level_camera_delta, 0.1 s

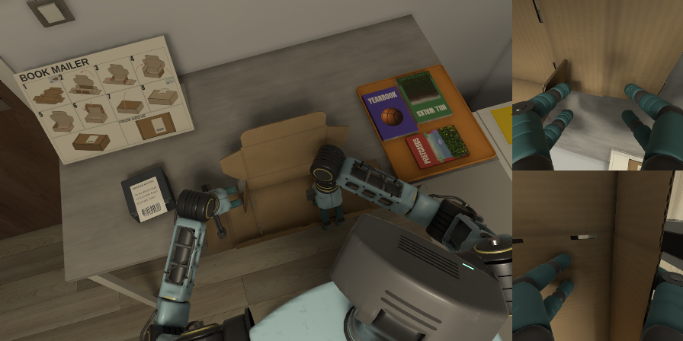R 100 1073 388, 4 98 -17, 23 -18 -96, 61, tips 19 -38 131, 19 39 131, -19 39 132, -19 -39 131. L -179 1051 418, 14 91 39, -94 24 -24, 61, tips 18 39 131, 19 -39 131, -19 -39 131, -19 39 131. Base. Camera 1977, -8 90 44, 100 9 0

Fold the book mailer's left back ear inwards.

R500513501495499499514t499486500i500500500m500499500r500488501 L552502499500500500501i500499500m500500500r500500500 B500500500
